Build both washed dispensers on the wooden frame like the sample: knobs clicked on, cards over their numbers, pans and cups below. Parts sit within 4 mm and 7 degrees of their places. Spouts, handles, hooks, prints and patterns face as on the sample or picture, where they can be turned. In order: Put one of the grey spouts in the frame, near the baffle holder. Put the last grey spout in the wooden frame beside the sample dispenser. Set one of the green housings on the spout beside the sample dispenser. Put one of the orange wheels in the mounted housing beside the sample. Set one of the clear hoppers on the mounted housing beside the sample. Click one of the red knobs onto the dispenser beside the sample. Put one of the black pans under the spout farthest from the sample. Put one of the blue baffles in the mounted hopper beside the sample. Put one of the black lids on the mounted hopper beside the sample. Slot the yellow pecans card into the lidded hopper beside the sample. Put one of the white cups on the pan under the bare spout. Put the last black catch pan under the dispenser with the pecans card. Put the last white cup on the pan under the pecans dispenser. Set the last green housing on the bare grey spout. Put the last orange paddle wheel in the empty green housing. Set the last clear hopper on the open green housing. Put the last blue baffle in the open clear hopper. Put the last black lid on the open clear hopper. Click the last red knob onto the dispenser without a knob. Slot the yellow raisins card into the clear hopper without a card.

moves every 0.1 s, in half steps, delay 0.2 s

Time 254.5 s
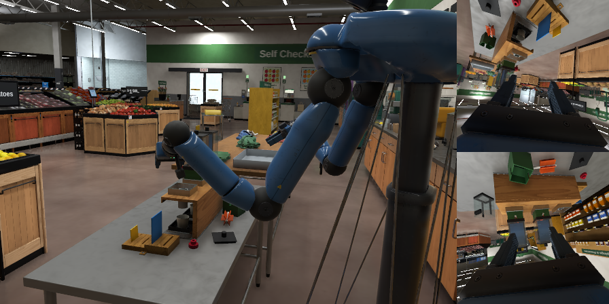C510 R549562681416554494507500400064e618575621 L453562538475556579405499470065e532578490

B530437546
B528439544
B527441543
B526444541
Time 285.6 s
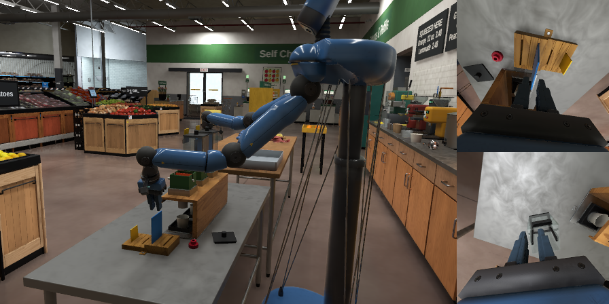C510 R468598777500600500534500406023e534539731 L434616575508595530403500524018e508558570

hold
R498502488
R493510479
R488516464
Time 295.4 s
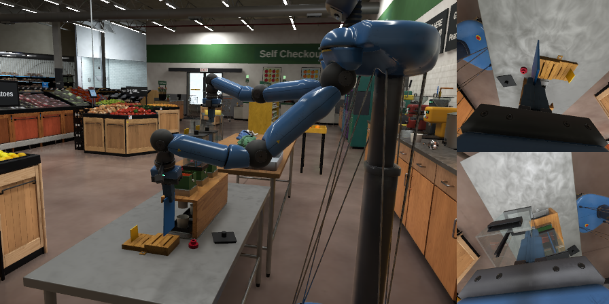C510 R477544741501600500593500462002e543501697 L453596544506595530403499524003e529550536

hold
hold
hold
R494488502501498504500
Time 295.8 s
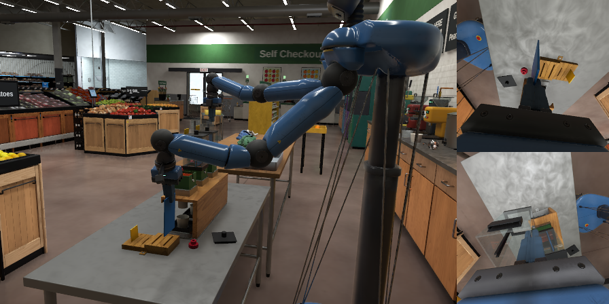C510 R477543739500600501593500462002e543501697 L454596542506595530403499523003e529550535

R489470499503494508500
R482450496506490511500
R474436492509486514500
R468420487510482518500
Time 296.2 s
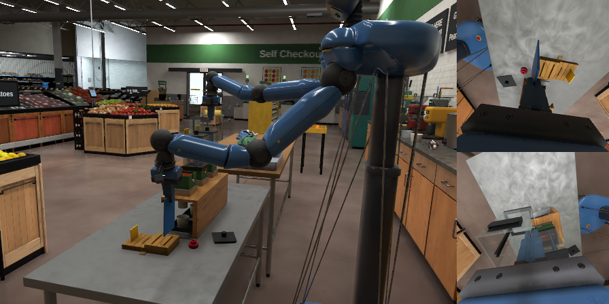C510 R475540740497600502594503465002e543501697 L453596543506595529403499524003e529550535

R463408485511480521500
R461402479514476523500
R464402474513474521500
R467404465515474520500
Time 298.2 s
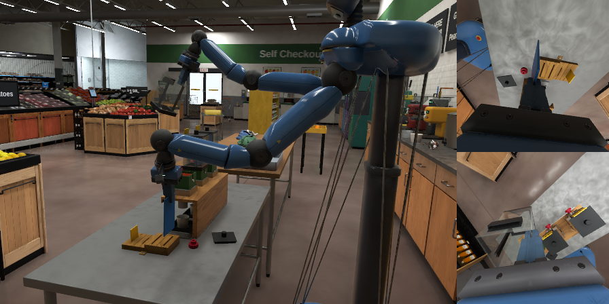C510 R442495674463593504565523573002e529486663 L453596542506595530403499523003e529550535

R503574427502474480500
R509578432502474480500
R514580434502476480500
R519582437502476480500
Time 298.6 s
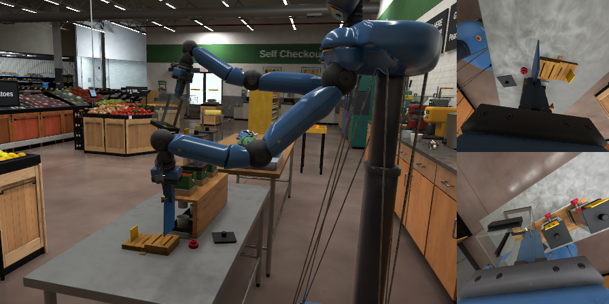C510 R442514655480598499549511587002e528486653 L453596542506595530403499523003e529550535

R525582441500478481500
R528584446500478481500
R530584452500480481500
R529576461501484483500
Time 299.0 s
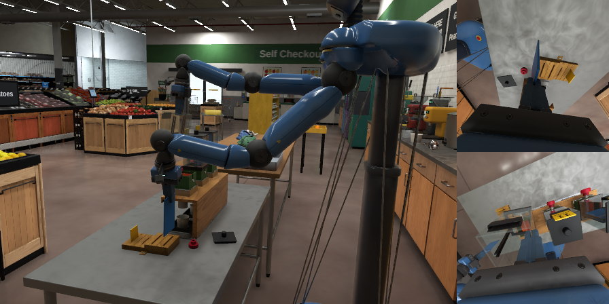C510 R446531643493600498536504593002e528489647 L453596542506595530403499523003e529550535

R526564470500488487500
R518548484500492494500
R511536490499496496500
R505516496
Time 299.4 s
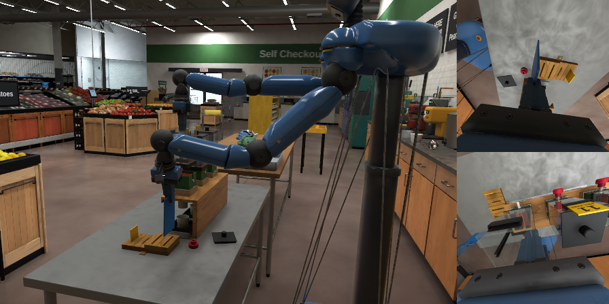C510 R451547636505600499525500597002e528492642 L453596542506595530403499523003e529550535

hold
hold
hold
hold
hold
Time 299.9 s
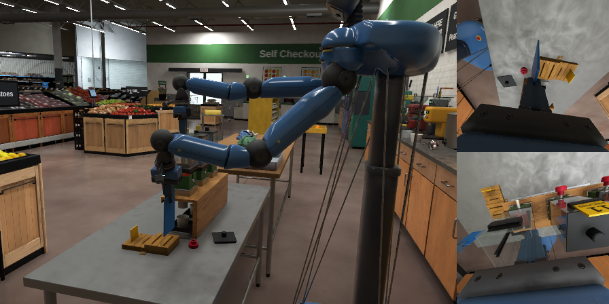C510 R452551635506600499524500597002e528495642 L453596542506595530403499523003e529550535

hold
hold
hold
R503498497
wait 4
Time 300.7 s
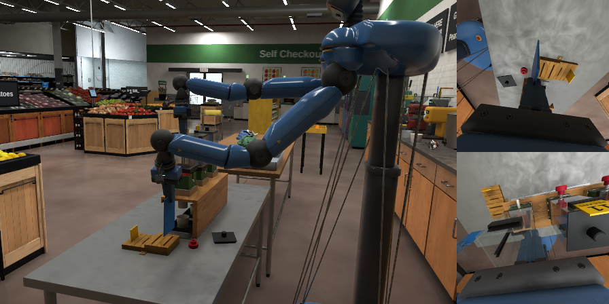C510 R452551635506600499524500597002e529496642 L453596542506595530403499523003e529550535

R500502500497500499500
R500506500
R502506499
R502510499e500496500
R502510499e498492501
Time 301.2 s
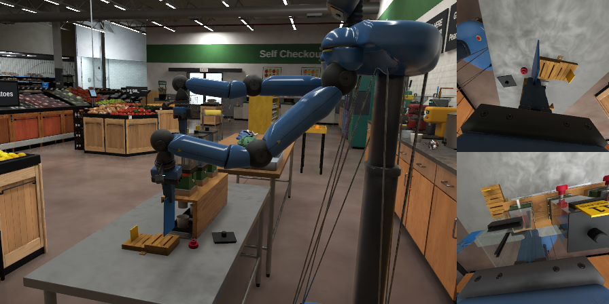C510 R452552635506600498524500597002e528492642 L453596542506595530403499523003e529550535

R502508499e501496502
R502508499e500506500
R502510499e503514501
R502510499e503516501
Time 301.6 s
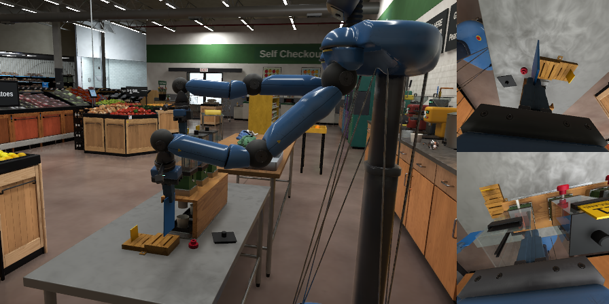C510 R452554635506600498524500597002e528492642 L453596542506595530403499523003e529550535

R504510501e502516499
R503506501500500500515e502512499
hold
R504500499
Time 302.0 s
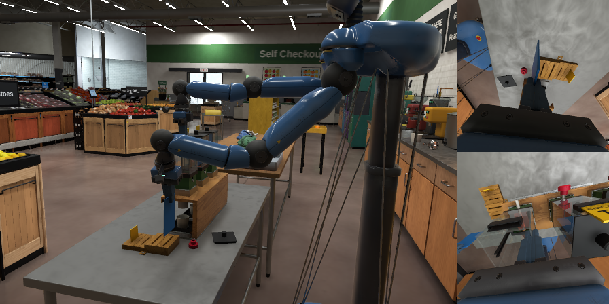C510 R452557635506600498524500597002e528495642 L453596542506595530403499523003e529550535

hold
hold
hold
hold
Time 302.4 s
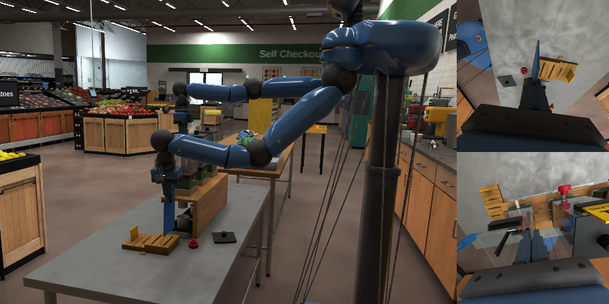C510 R452557634506600498524500597014e529496642 L453596542506595530403499523003e529550535

hold
hold
R500482500e496472499
R498464501500500500523e496456501
R498448501
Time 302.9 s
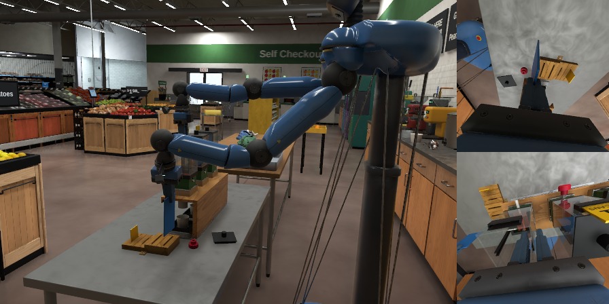C510 R452557635506600498524500597017e529496642 L453596542506595530403499523003e529550535

R499442498498502501500e501480502
R490444484491506505500e501492502 Le500500500
R482456472484510508500e501498502
R480466460477514512500e501526504
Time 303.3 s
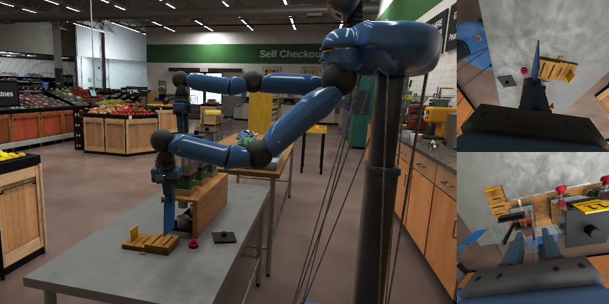C510 R451545633504600495526504596040e528488642 L453596542506595530403499523003e528550535

R482472451472518511500e504560505 Le500496500
R490478451468520513500
R501484453468518511500
R513484456467518509500
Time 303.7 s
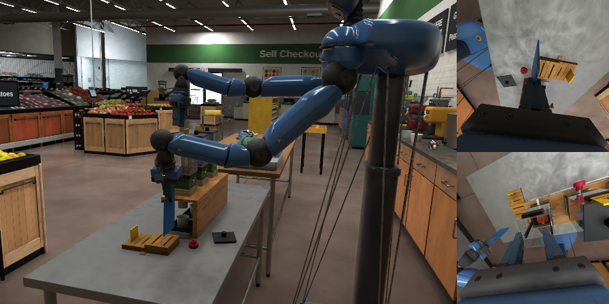C510 R447538623494597476537525589040e529499643 L453596542506595530403499523003e529550535

R526490458466518505500
R542498463466518501500
R557506468468520498500
R570520476468522494500
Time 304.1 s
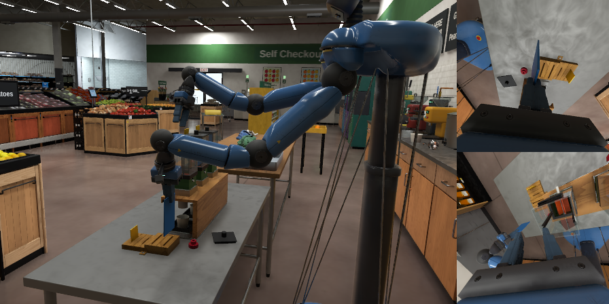C510 R452536614484588454547547575040e534519645 L453596542506595530403499523003e528550535

R582530485470522487500
R585542495475522483500
R581552502480524479500
R575560509484526476500
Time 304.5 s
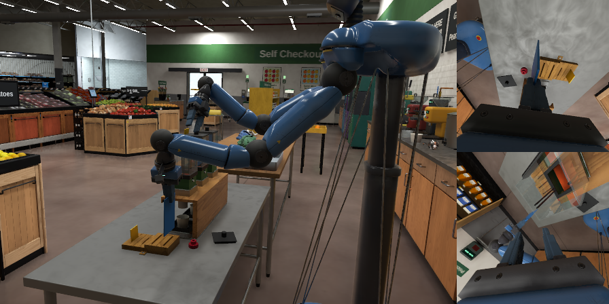C510 R467540611481578441560557556040e542536647 L453596542506595530403499524003e528550535

R566564514485526475500
R556566517487528475500
R551568521489528474500
R544572523492528475500
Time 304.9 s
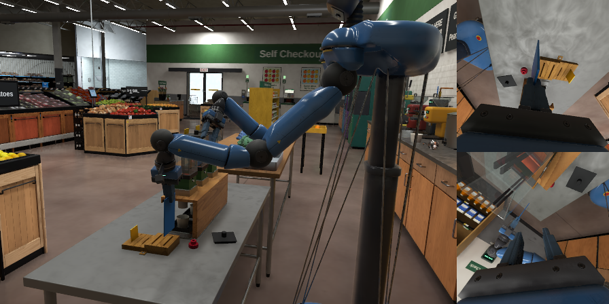C510 R482554613482574435578551536040e557554649 L453596542506595530403499523003e528550535

R538574525492528477500
R533576529492530477500
R529580530492530477500
R528584533493530479500
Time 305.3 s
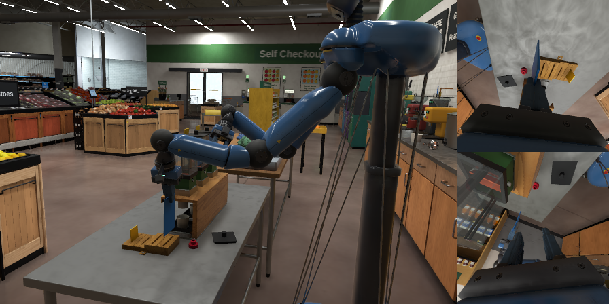C510 R491569618480573434592537514040e571564652 L453596542506595530403499523003e529550535

R525588536494530481500
R524592540494532481500
R525594542494532481500
R525596542497532484500
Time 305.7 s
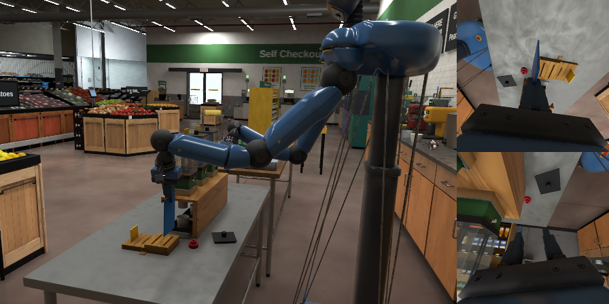C510 R498591627476573436597520486040e587572653 L453596542506595530403499523003e529550535

R527598542497530486500
R529598543499530485500
R531598542500528487500
R535596541501526489500
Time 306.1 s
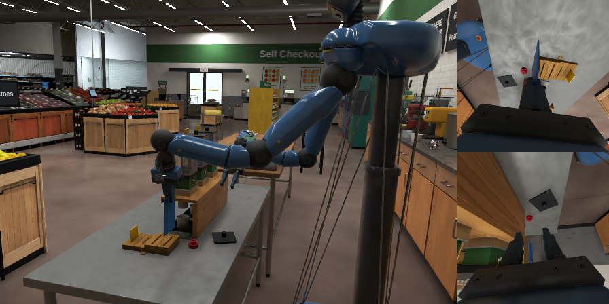C510 R503610635471574439594509466040e596575654 L453596542506595530403499523003e529550535

R537592540503526491500
R537582536504522492500
R535572528502518493500
R526552521503514495500
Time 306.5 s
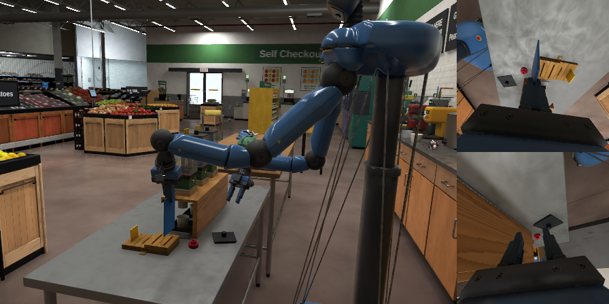C510 R510631644466577446585502448040e606577653 L453596542506595530403499523003e529550535

R518534515503510497500
R509518508
R504506501
hold
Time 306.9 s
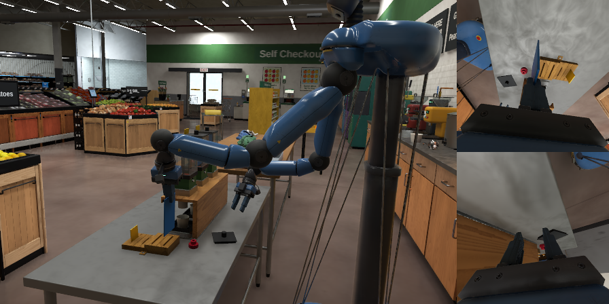C510 R515641648463579450580500440040e610578652 L453596542506595530403499523003e529550535

hold
hold
R500498500
hold
R498498501
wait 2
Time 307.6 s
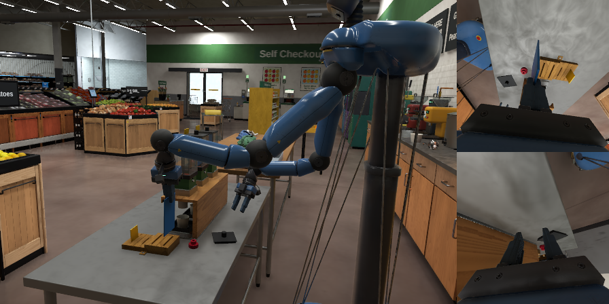C510 R515642648463579450580500440040e611578652 L453596542506595530403499523003e529550535

hold
B500503500
B500512500
B500524501
B500536501
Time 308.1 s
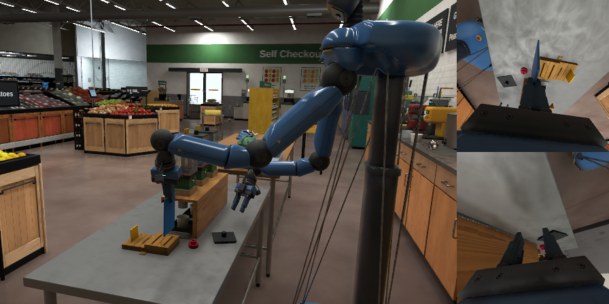C510 R515642647463578450580500440040e610578650 L453595541506595529403499523003e528550534

B500545501
B501551501
B501553501
B501550501
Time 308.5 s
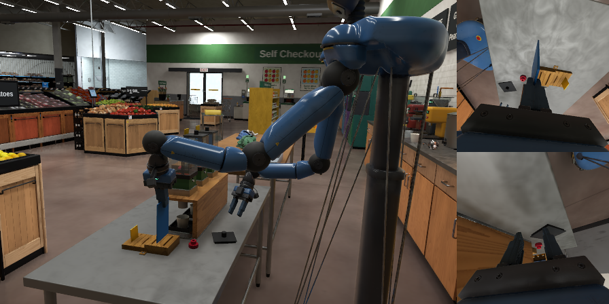C510 R511642631463579450581500441040e607578638 L449596525506595529403499523003e525550521

B500545501
B500537500
B500527500
B500514500
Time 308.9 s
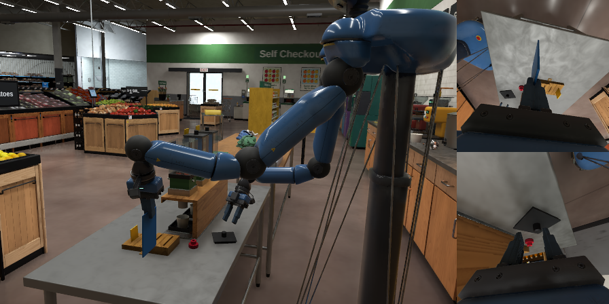C510 R505642607464579450581500441040e600578612 L444596501506595530403499523003e519550495

hold
hold
L497486518499500503500 B500500500
L491476524499500504500
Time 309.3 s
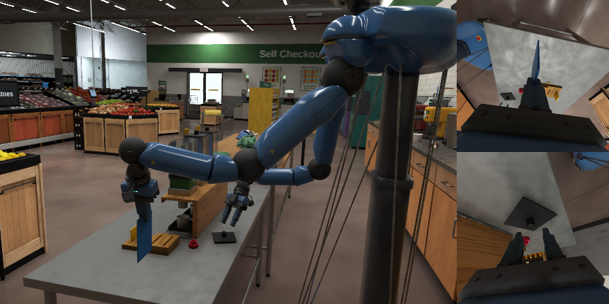C510 R504641604464579451581500441040e599578608 L443596498506595530403499523003e518550491

L483464533500500506500
L477454545503498508500
L474440561503498509500
L474432576502498512500
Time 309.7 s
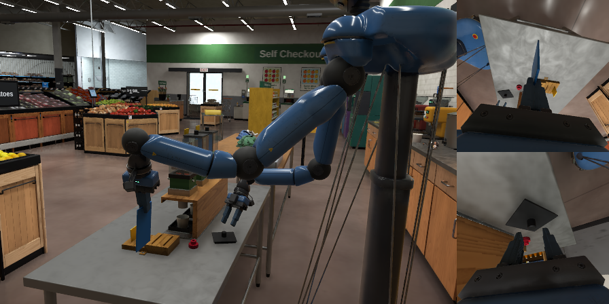C510 R504642604464579450581500441040e600578608 L440590504502596529403495523003e517550494

L478428581502498512500
L482428580503500509500
L485430576505500509500
L488432578505498509500
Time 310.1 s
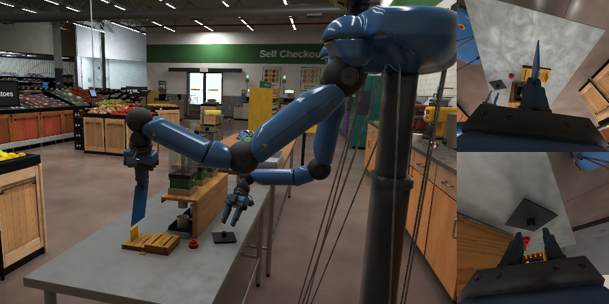C510 R504642604464579450581500441040e599578608 L435575520494595531403487521003e514547500

L490430579507498508500
L493430580506498506500
L495432582506500504500
L498432583505500503500
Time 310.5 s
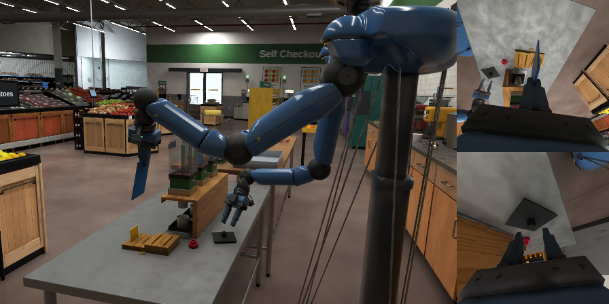C510 R504642604464579450581500441040e599578608 L432560537488593535404480519003e511542508

L500434582505498503500
L502434582504498501500
L502436583504500499500
L505436585504500499500
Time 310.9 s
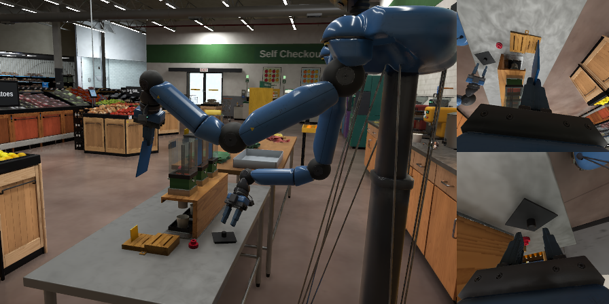C510 R504642604464579450581500441040e599578608 L432546556485591538404477518003e507535517

L507438586503498497500
L512442587503498495500
L516444587502500493500
L519446589499502492500
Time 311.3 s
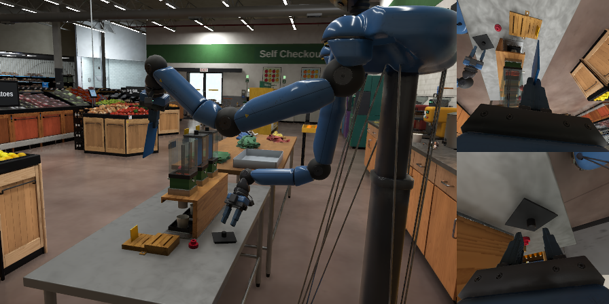C510 R504642604464579450581500441040e599578608 L433532575487591539404480516003e504523527

L524452587497502492500
L531456589497502492500
L540462590497502491500
L548468587494502489500
